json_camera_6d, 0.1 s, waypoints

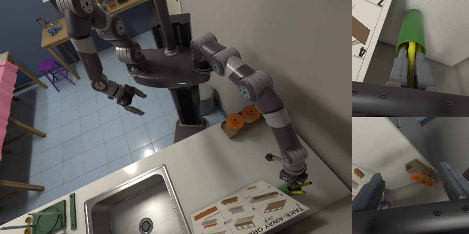R -171 -64 837, 68 38 63, 3 -87 49, 94. L 505 284 712, 41 69 59, 77 -61 19, 15. Base. Camera 998, -18 -49 -85
{"right": {"position": [-0.171, -0.064, 0.837], "rotation": [-0.735, 0.308, 0.604, 0.033, -0.874, 0.485], "gripper": 0.094}, "left": {"position": [0.505, 0.284, 0.712], "rotation": [-0.493, -0.378, 0.784, 0.768, -0.612, 0.188], "gripper": 0.015}, "base": [0.000, 0.000, 0.000]}

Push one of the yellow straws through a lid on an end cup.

{"right": {"position": [-0.171, -0.064, 0.837], "rotation": [-0.729, 0.303, 0.614, 0.041, -0.876, 0.481], "gripper": 0.094}, "left": {"position": [0.505, 0.285, 0.713], "rotation": [-0.490, -0.370, 0.789, 0.764, -0.618, 0.186], "gripper": 0.014}, "base": [0.000, 0.000, 0.000]}
